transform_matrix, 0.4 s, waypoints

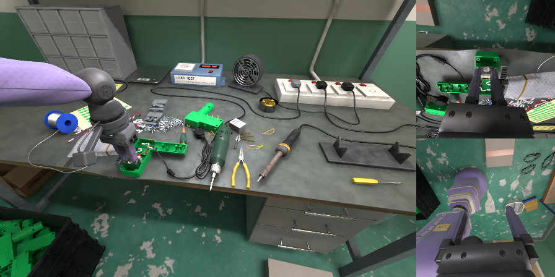R 262 -233 250, 0 0 -100, 0 -100 0, 68. L 420 248 60, 0 -2 -100, 9 100 -2, 17. Camera 162 12 376, 74 11 -67, 14 -99 0
right matrix: 1.000 0.003 -0.002 0.262 0.003 -1.000 0.001 -0.233 -0.002 -0.001 -1.000 0.250; gripper: 0.068
left matrix: -0.996 0.093 -0.001 0.420 0.093 0.996 -0.017 0.248 0.000 -0.017 -1.000 0.060; gripper: 0.017

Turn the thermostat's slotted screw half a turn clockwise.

right matrix: 1.000 0.002 -0.001 0.262 0.002 -1.000 0.001 -0.233 -0.001 -0.001 -1.000 0.250
left matrix: -0.996 0.092 -0.001 0.420 0.092 0.996 -0.017 0.249 -0.001 -0.017 -1.000 0.054
